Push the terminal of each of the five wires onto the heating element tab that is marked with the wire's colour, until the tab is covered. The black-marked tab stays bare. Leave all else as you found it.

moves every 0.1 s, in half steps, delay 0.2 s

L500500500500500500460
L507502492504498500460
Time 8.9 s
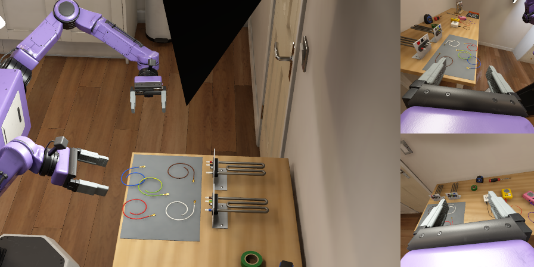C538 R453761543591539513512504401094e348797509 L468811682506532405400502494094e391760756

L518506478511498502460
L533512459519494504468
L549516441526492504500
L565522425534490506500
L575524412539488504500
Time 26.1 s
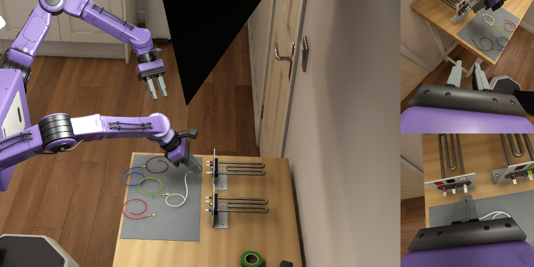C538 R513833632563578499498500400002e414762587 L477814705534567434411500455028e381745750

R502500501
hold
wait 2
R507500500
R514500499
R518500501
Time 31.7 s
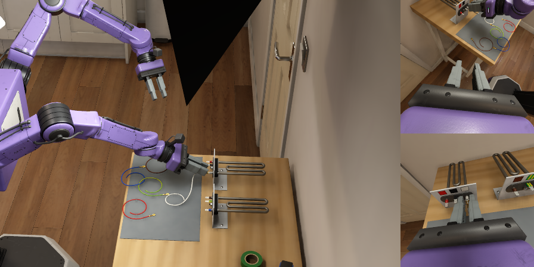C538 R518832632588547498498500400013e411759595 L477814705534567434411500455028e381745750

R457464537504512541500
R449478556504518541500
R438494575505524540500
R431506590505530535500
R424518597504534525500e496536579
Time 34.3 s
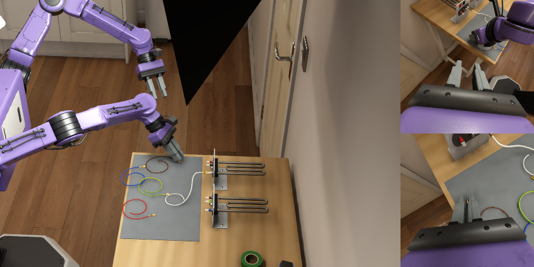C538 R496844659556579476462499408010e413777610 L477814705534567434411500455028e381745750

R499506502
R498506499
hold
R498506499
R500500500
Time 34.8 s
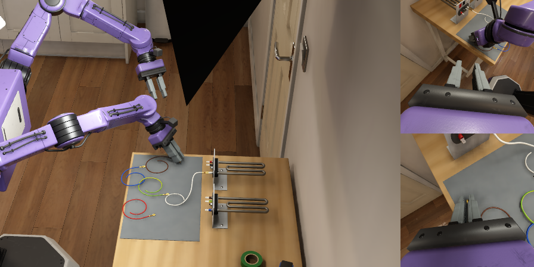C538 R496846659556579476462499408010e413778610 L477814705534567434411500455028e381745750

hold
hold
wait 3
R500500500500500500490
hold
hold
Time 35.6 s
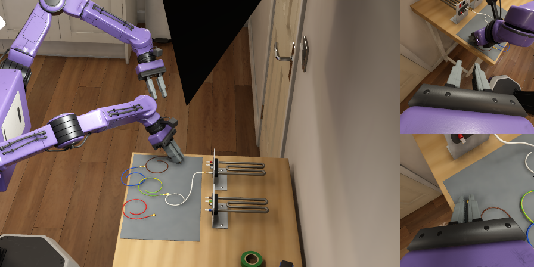C538 R496846659556579476462499408006e413778610 L477814705534567434411500455028e381745750

hold
R500482500
R501462498500498500500
R503436499502496501500
R503416499501496503500
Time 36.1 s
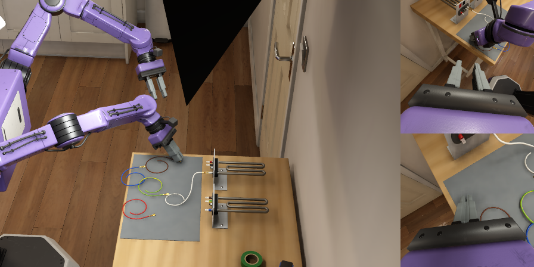C538 R496845659556579476462499408002e413778610 L477814705534567434411500455028e381745750

R503396499502496504500
R504382498502494504500
R507372483501492505500
R511376462501488505500
R516400428501484505500
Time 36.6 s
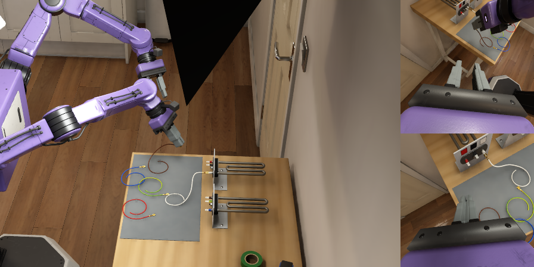C538 R496826659555581479465499406002e412770608 L477814705534567434411500455028e381745750

R520430398503480506500
R524458375503478506500
R525476366503478506500
R524488364501478503500
R524494361501478498500
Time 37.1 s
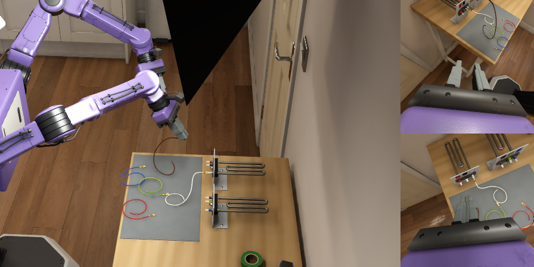C538 R500809642554583486477499403002e411759593 L477814705534567434411500455028e381745750

R524502361500478493500
R523512363501480491500
R526538376501482491500
R530564397500484493500e491532421
R531586432499490495500
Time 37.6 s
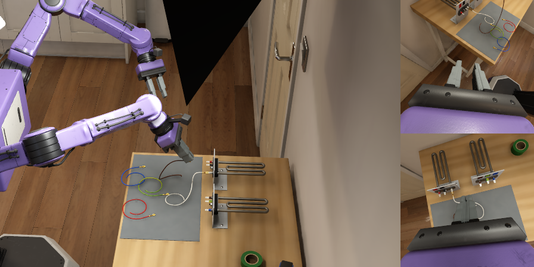C538 R505809614558581495492500400002e409757566 L477814705534567434411500455028e381745750

R530596464
R525588485
R522576494
R515558497
R510544499
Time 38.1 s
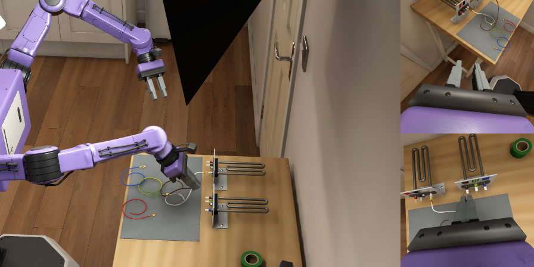C538 R511826603560580498497500400002e410765557 L477814705534567434411500455028e381745750

R506528501
R503518502
R502510501
R500506500
hold
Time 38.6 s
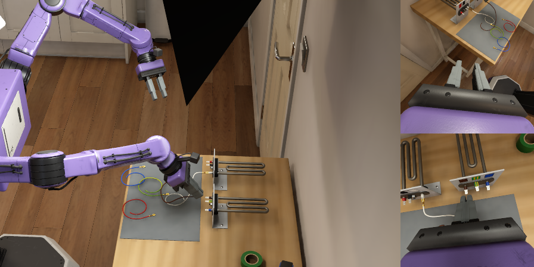C538 R513833603561580498497500400002e413769558 L477814705534567434411500455028e381745750

hold
R500500500
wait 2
R505500499
R513498498
R515498497
R514498499
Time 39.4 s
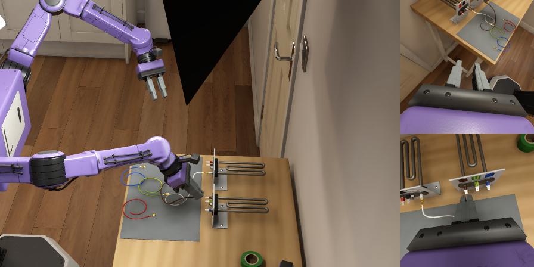C538 R514834603560580498497500400002e413770558 L477814705534567434411500455028e381745750

R510500499
hold
hold
R502500501
hold
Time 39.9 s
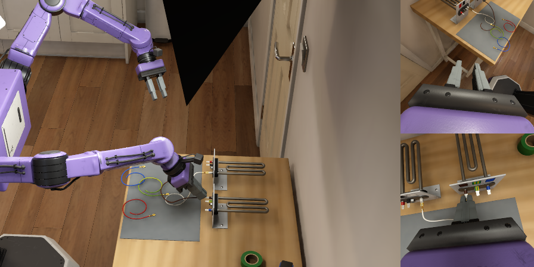C538 R516834603561580498497500400002e414771560 L477814705534567434411500455028e381745750

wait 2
R500498500
hold
R503498499
hold
R505500499
R507500500
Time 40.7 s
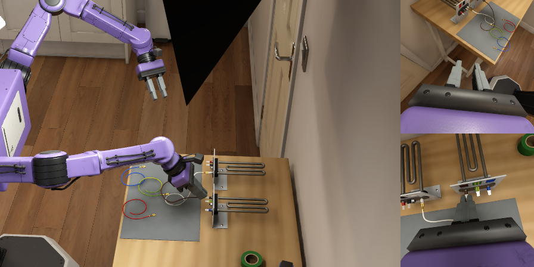C538 R516834603561580498497500400002e414771560 L477814705534567434411500455028e381745750

R507500500
R507500500
hold
R505498499
hold
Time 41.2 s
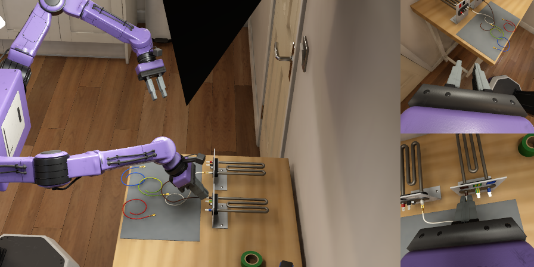C538 R517834603560580498497500400002e414772561 L477814705534567434411500455028e381745750

hold
R508498498499500481500
R511498497500500465500
R511498497498500452500
R511498497498500448500
R511498497498498448500
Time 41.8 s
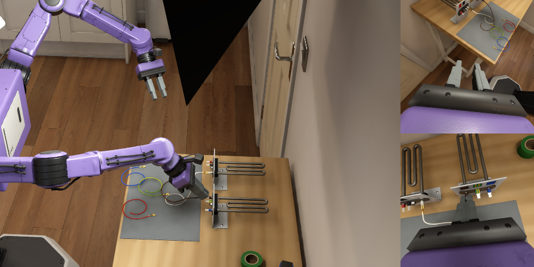C538 R518834603565576498497500400002e414771559 L477814705534567434411500455028e381745750

R513500498499498451500
R517500498501498463500
R523502497
R527504497
R532504498
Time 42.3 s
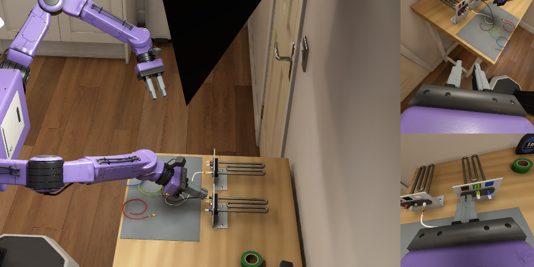C538 R518833603587550498498499400002e412771555 L476814705534567434411501455028e381745750

R533502496
hold
R530500497
R524500495
R525498496
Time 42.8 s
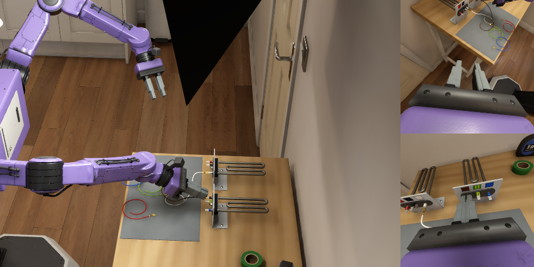C538 R519832603588548498498500400002e412772555 L476814705534567434411501455028e381745750

hold
hold
hold
R515498497
R505500499
R498500499
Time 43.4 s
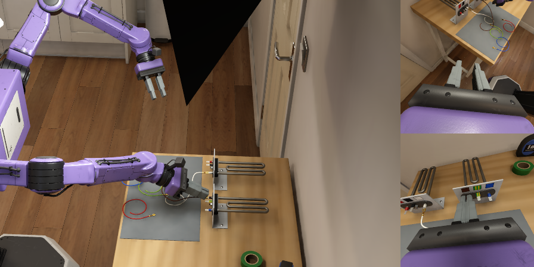C538 R519832603587549498498500400002e412772555 L476814705534567434411501455028e381745750

R493500500
R493500500
hold
hold
hold
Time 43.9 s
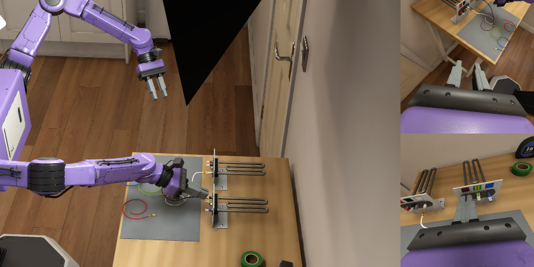C538 R518832603589546498498500400002e412772554 L477814705534567434411500455028e381745750

R497502501499500502511
R500500500500500504500
R496486500499500513500
R490470501500500523500
R474458508500498535500
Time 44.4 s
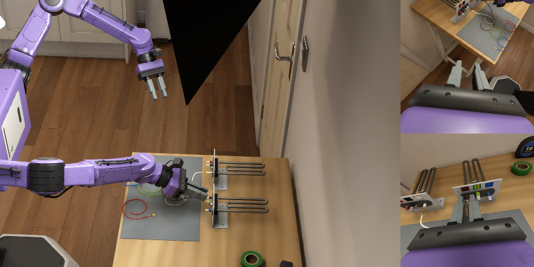C538 R518832603588547498497500400013e412772554 L477814705534567434411500455028e381745750

R459456518501494542519
R444464537500486547500
R430480552500480547500
R415502571499474541500
R404520581500470532500
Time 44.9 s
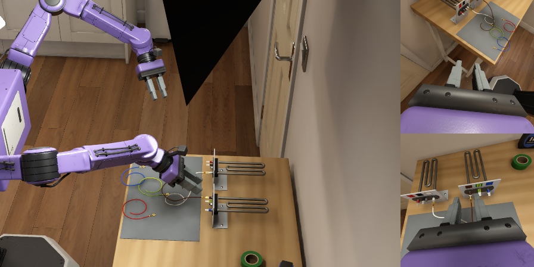C538 R512825606574567500501499400032e409764555 L477814705534567434411500455028e381745750

R407544575499472522500
R421562563499476513500
R451574541
R476576521501492503500
R493564508
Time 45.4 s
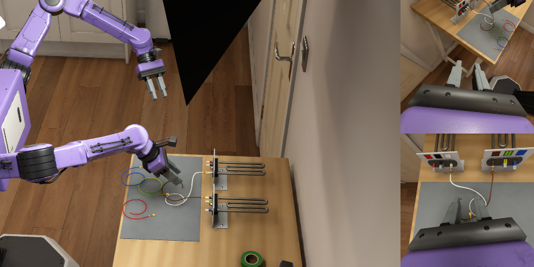C538 R495831620560579512519500402032e408761555 L477814705534567434411500455028e381745750

R498546503
R499528502500498500500
R500512500
hold
hold
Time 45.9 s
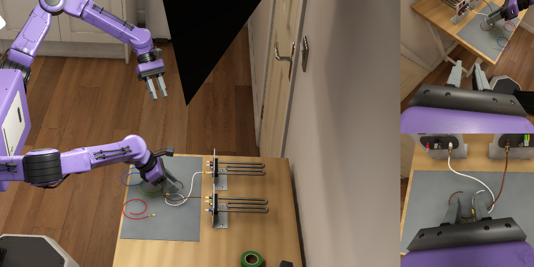C538 R493842622559580513522500402032e410765555 L477814705534567434411500455028e381745750

hold
R498502503500500500468
R497506505
R496510507
R497512505
R498514503
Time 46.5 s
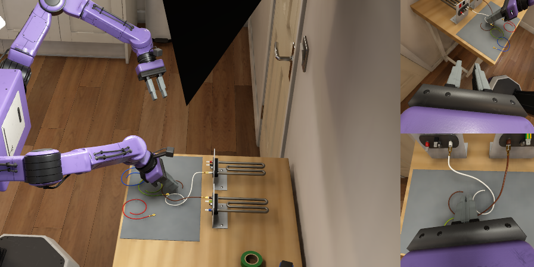C538 R493843622559580514522500402000e410766556 L477814705534567434411500455028e381745750

R499512502
R500510500
R499506497500500500520
R501504494
R503502488500500500521
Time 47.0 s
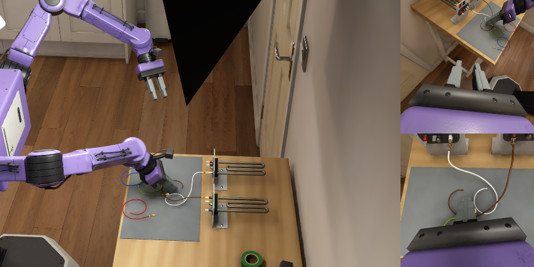C538 R493845623559580514522500402000e411767556 L477814705534567434411500455028e381745750

R503502483
R504502481
R503502483
R503502488500500500479
R499500490
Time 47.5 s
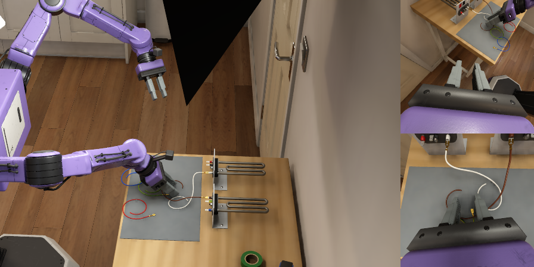C538 R493845621559579514522500402035e411767555 L477814705534567434411500455028e381745750

R494500494
R487498495
R478498494
R471498494
R469498493
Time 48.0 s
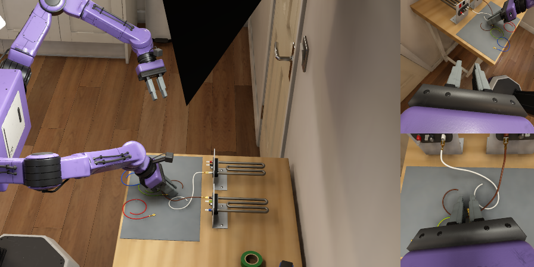C538 R492846619559579514522501402014e410767554 L477814705534567434411500455028e381745750

R469500493
R474498494
R481500496
R489500498
hold
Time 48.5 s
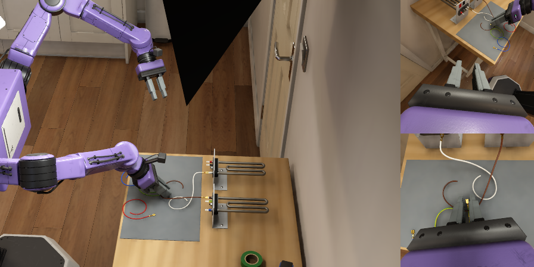C538 R487845618559579514522500402014e408765550 L477814705534567434411500455028e381745750

hold
hold
R502500501500502500496
R506500501
R511500504
R514500504
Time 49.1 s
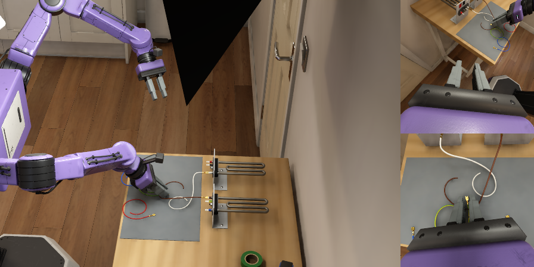C538 R486845618559579514522500402013e407765550 L477814705534567434411500455028e381745750

R512502503
hold
R502504501
R500504500
R500504500
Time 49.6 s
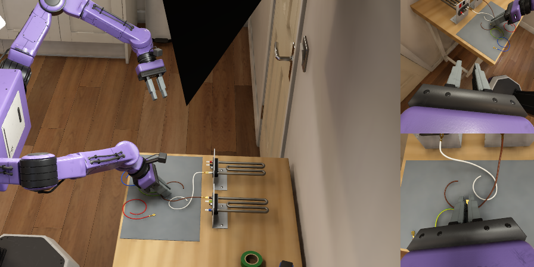C538 R488846618559580513521500402010e408766551 L477814705534567434411500455028e381745750

R500506500
R500500500
hold
hold
hold
hold
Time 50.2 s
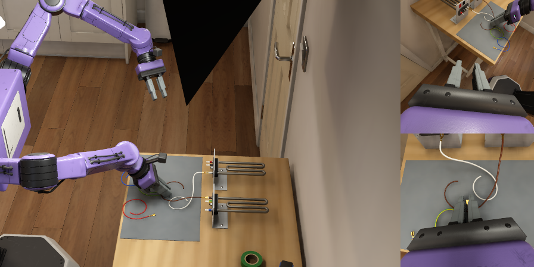C538 R488846618559579513521500402011e408766551 L477814705534567434411500455028e381745750

hold
R500500500500500500489
hold
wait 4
R500484500
R501466498501502503500
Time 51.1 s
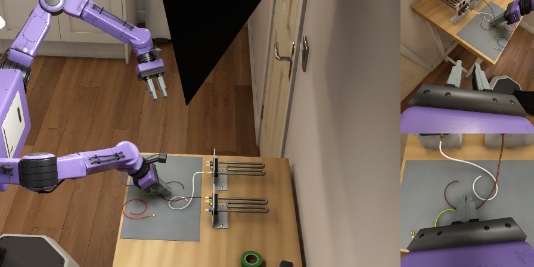C538 R488846618559579513521500402002e408766551 L477814705534567434411500455028e381745750

R504442498500504504500
R510428492499506506500
R524420475498512508500
R541422454497518510500
R559442430498522508500
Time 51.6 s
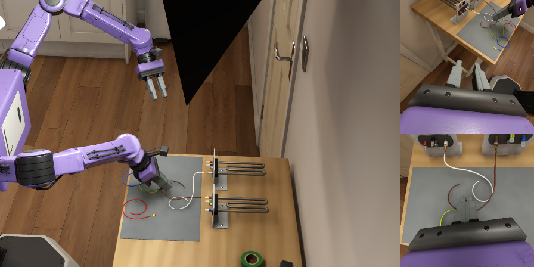C538 R489837617558581512519501402002e407763551 L477814705534567434411500455028e381745750

R572464417498524503500
R575488412500524496500
R574502418499522490500
R565512436500516488500
R558516457499512490500
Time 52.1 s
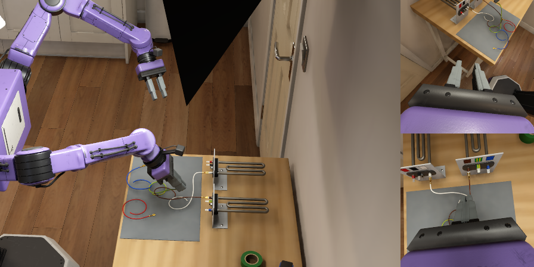C538 R501828603556583503504500400002e406761551 L477814705534567434411500455028e381745750

R545518478
R537516489
R525512496
R519506499
hold
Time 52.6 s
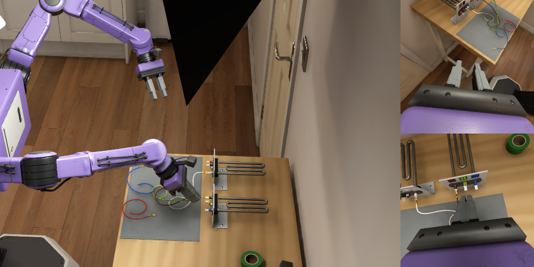C538 R511831596560580498497500400002e409766553 L477814705534567434411500455028e381745750

R506502501
hold
hold
hold
hold
hold
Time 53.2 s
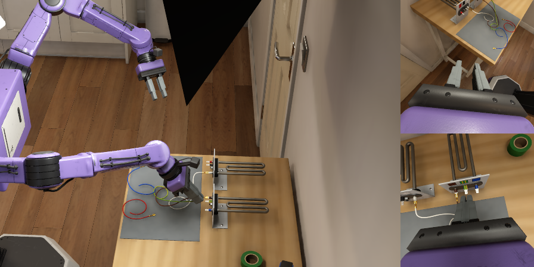C538 R513832596561580498498500400002e411767555 L477814705534567434411500455028e381745750

R505496499
R511494497
R514494499
R514496499
R512498500
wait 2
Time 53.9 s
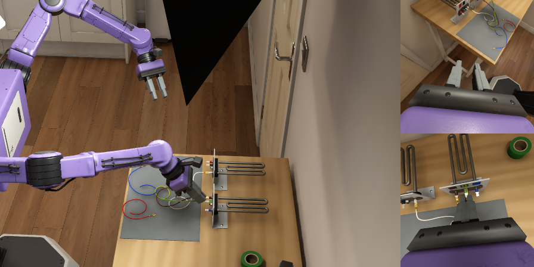C538 R516831596560580498498500400002e411768556 L477814705534567434411500455028e381745750

hold
hold
hold
R502498501
R504498500
R506498501
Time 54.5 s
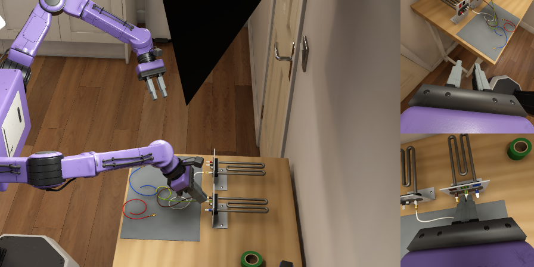C538 R516831596561580498498500400002e412768556 L477814705534567434411500455028e381745750

R507500500
R509500501
R507500500
R507500500
hold
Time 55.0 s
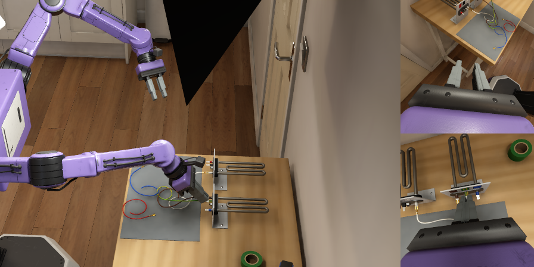C538 R517831596560580498497500400002e412769557 L477814705534567434411500455028e381745750

hold
hold
R508500498499500481500
R510500499500500465500
R511500497498500452500
R511502497500500449500
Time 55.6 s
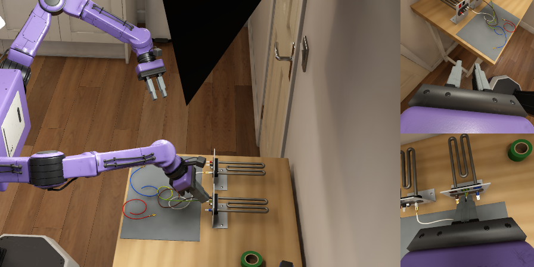C538 R518831596561579498497500400002e412769558 L477814705534567434411500455028e381745750

R511502497500498449500
R513504498499498451500
R517504498500498465500
R523504500
R527506497501500491500
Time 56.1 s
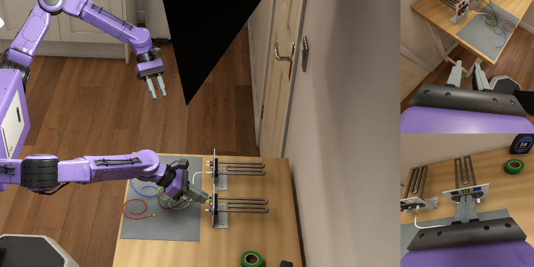C538 R518830596584554497497499400002e410768552 L476814705534567434411501455028e381745750

R530504497
R530504497
R530502497
hold
R530500497
